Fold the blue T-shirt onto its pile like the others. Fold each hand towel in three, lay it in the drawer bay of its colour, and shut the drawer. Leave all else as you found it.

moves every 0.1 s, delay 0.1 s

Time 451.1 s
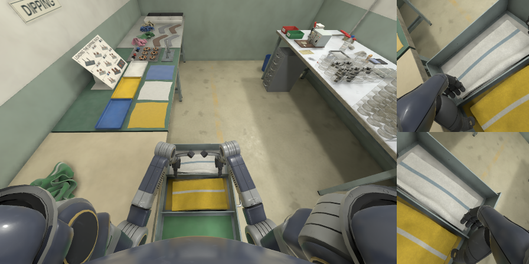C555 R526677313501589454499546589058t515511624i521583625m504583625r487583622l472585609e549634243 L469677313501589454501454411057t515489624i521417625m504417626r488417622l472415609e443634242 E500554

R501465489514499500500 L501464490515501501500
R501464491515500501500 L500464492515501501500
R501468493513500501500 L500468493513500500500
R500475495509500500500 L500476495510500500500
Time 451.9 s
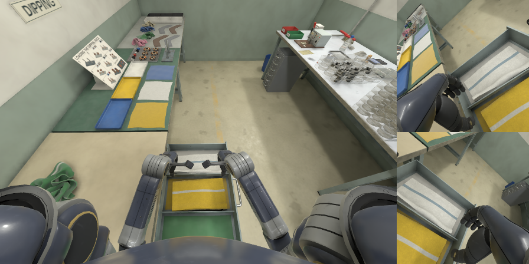C555 R526656310500599483498517599058t515511624i521583625m504583625r487583622l472585609e563631231 L469656309500599483501483401057t515489624i521417625m504417626r488417622l472415609e447630223 E500554

hold
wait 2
L500500498
hold
hold
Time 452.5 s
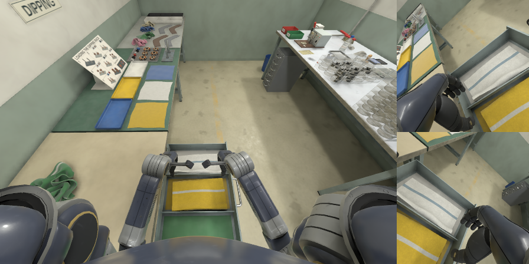C555 R526656310500598483498517598058t515511624i521583625m504583625r487583622l472585609e563631231 L469656309500599483501483401057t515489624i521417625m504417626r488417622l472415609e447630223 E500554

hold
R500504505t500510500i500491500m500492500r500492500l500491500 L499504505t500492500i500509500m500509500r500508500l500507500
R500508511501500500500t500513500i500487500m500488500r500488500l500487500 L499509512501500500500t500488500i500512500m500512500r500512500l500511500
R499514517t500512500i500488500m500488500r500488500l500487500 L499514519t500489500i500512500m500513500r500512500l500510500
R498519522502501500500t500510500i500489500m500488500r500488500l500488500 L499518524501500500500t500489500i500512500m500513500r500512500l500510500
